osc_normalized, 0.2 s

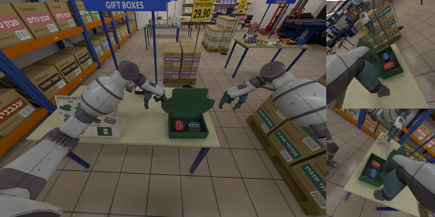R 689 -314 1036, 1 0 -100, -1 100 0, 37, tips 22 19 153, 21 97 155, 8 54 93. L 628 116 1050, 1 0 -100, -27 96 0, 63, tips 22 0 154, 21 -114 155, 9 -54 93. Base. Head 8 45. Camera 165 12 1499, 70 10 -71, 14 -99 0

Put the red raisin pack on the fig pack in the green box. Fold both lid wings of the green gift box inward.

[0.046, 0.021, 0.026, 0.004, -0.001, 0.141, 0.62, -0.003, 0.037, 0.000, 0.003, -0.023, 0.000, 0.000, 0.000, 0.000, 0.053, -0.001, 0.016, 0.000, 0.000, -0.134, 0.16, 0.001, -0.043, 0.001, 0.000, 0.040, 0.000, 0.000, 0.000, 0.000, 0.000, 0.000, 0.000, 0.000, 0.000]
